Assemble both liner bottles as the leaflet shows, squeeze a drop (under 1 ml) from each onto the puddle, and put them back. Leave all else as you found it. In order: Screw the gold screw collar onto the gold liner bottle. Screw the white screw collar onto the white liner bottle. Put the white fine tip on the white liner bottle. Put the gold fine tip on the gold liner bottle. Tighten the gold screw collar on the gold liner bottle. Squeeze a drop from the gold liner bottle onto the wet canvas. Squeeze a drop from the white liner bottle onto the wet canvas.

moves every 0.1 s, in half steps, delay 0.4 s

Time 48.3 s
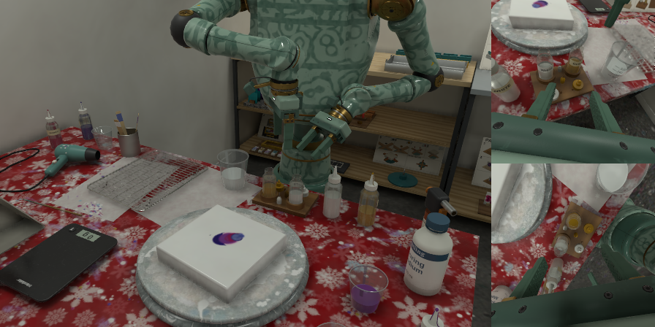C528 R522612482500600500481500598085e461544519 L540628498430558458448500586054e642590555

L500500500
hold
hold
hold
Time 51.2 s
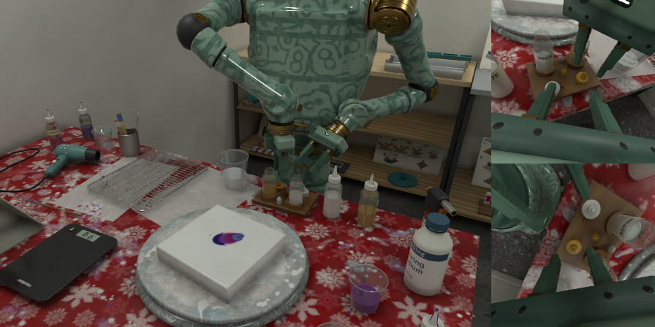C528 R521641494500600500521501402041e466544514 L539636497430558458448500586054e641597554

R498508499
R498524499
R496536499500502500500
R498540499
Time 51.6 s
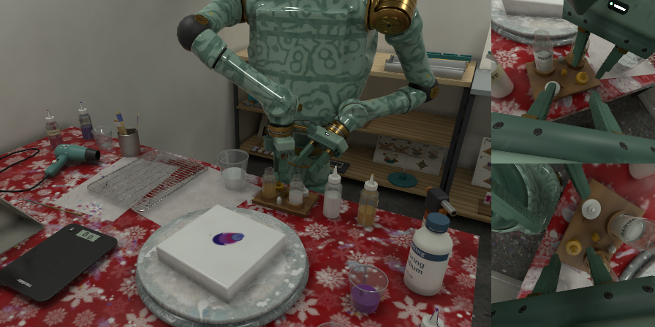C528 R521641494500600500520500402041e466544514 L539636497430558458448500586054e641597554

R499534502
R499524502
R498516499
R500510500
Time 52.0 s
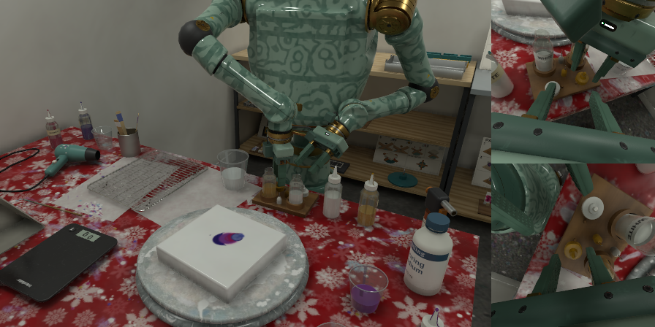C528 R521648494500600500519501402041e467549514 L539636497430558458448500586054e641597554

R500504500500500500460
hold
hold
hold
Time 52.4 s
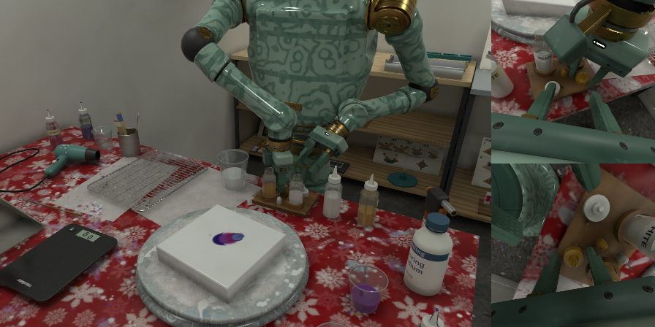C528 R521652494500600500519500402041e468552515 L539636497430558458448500586054e641597554

R500494500498496499500
R500482500500490500500
R500466500500476500500
R500448500500452500500
R495434495500428500500 L491496496
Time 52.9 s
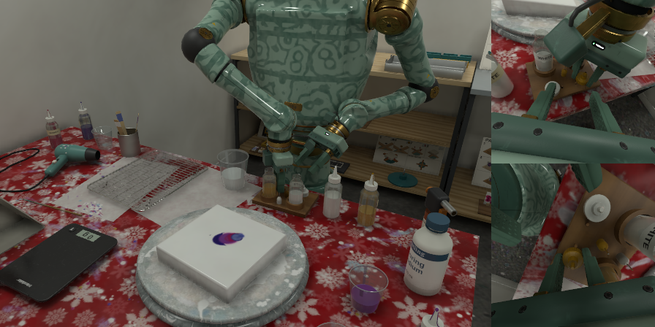C528 R521652494500600500520500402029e468552515 L539636497430558458448500586054e641597554

R490426489500408500500 L474488487
R486426482501398502500 L453480473
R483428477501394502500 L434472460
R484442475502394501500 L432470459
